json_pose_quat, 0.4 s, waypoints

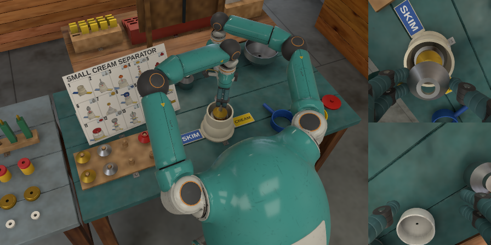R 610 -234 124, 0 -1 -100, 63 78 -1, 80, tips 0 -49 145, 12 48 146, -12 48 147. L 396 -123 192, -1 0 -100, 76 -65 0, 51, tips 0 34 145, 12 -34 146, -12 -34 146. Base. Camera -264 448 1174, 51 -31 -80, -50 -87 2
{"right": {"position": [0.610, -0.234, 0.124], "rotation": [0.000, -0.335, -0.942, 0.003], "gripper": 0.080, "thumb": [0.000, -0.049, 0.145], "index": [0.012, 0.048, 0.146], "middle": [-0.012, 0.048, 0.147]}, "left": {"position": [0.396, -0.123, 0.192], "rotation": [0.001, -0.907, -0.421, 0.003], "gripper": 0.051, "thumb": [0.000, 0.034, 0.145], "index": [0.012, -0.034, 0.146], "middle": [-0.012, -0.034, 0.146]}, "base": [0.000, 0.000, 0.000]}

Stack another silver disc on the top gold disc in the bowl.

{"right": {"position": [0.610, -0.235, 0.124]}, "left": {"position": [0.396, -0.123, 0.170], "rotation": [0.000, -0.907, -0.421, 0.003], "gripper": 0.036, "thumb": [0.000, 0.028, 0.144], "index": [0.012, -0.030, 0.146], "middle": [-0.012, -0.029, 0.146]}}
